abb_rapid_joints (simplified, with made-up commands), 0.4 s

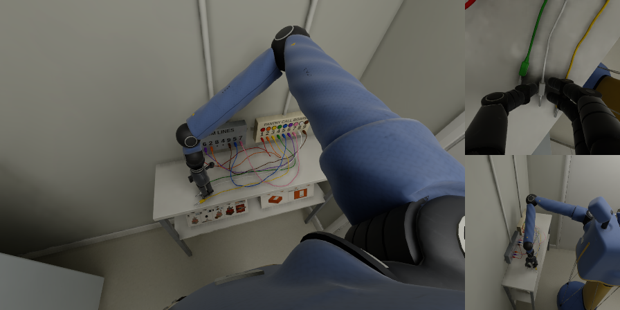R joints 96 22 -126 115 -57 -8 -18, 602 -62 27, -1 0 -100, -96 -30 1, 17, tips 0 -20 177, 15 19 178, -15 19 178. Torso joints 841. Base. Head -22 48. Camera 131 -34 795, 62 -25 -75, -37 -93 0
MoveAbsJ [96.3,21.7,-126.1,115.2,-56.9,-8.1,-18.1], v10, fine, tool0;
g_MoveTo 16.9;
Set_thumb [0.0,-20.4,176.7];
Set_index [15.2,19.1,178.1];
Set_middle [-15.2,18.9,178.3];
Set_torso [841.1];
Set_base [0.0,0.0,0.0];
Set_head [-22.0,47.9];

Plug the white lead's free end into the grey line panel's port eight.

MoveAbsJ [92.8,22.7,-123.5,113.8,-59.2,-10.0,-19.9], v40, fine, tool0;
g_MoveTo 18.0;
Set_thumb [0.0,-20.9,177.1];
Set_index [15.2,19.7,178.3];
Set_middle [-15.2,19.6,178.5];
Set_torso [849.5];
Set_base [0.1,0.0,0.0];
